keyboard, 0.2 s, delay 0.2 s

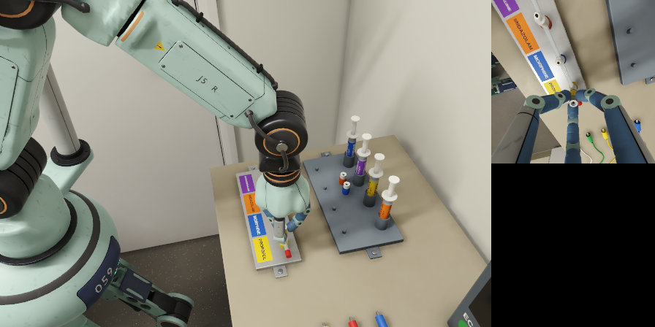R 20 584 412, 0 100 1, 75 0 -67, 10, tips 0 -12 147, 11 6 146, -12 7 146. Base. Camera 650, -6 70 71, 100 9 0

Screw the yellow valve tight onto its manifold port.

> e23 x10
